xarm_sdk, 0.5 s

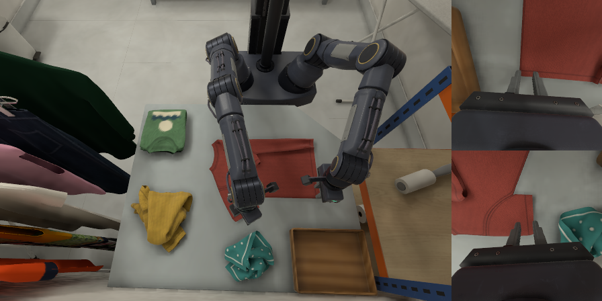R 682 -110 37, 0 0 -100, 85 53 0, 25. L 611 149 36, -1 0 -100, -100 -1 1, 25. Base. Camera 830 -150 817, -42 -3 -91, -3 100 -2
right.set_servo_cartesian([682.1, -110.1, 36.7, 179.9, -0.2, 121.8])
right.set_gripper_position(191)
left.set_servo_cartesian([611.1, 148.6, 36.3, 179.6, 0.2, -89.4])
left.set_gripper_position(190)
base.move(0.0, 0.0, 0.0)

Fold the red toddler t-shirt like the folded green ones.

right.set_servo_cartesian([680.5, -110.6, 22.2, 179.9, -0.2, 121.6])
left.set_servo_cartesian([611.1, 147.9, 21.4, 180.2, 0.1, -89.9])
